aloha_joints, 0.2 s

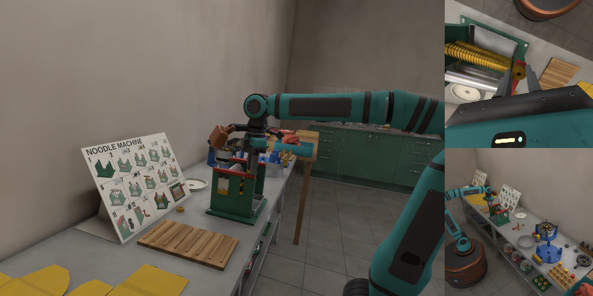R joints 12 -16 111 0 85 -42, 479 -83 196, 0 1 -100, -50 86 1, 27. Base. Camera 333 782 455, 28 -94 -21, -95 -31 8
[0.201, -0.287, 1.944, 0.008, 1.483, -0.731, 0.25, 0.000, 0.000, 0.000]

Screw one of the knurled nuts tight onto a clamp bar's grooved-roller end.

[0.200, -0.289, 1.945, 0.006, 1.479, -0.093, 0.17, 0.000, 0.000, 0.000]
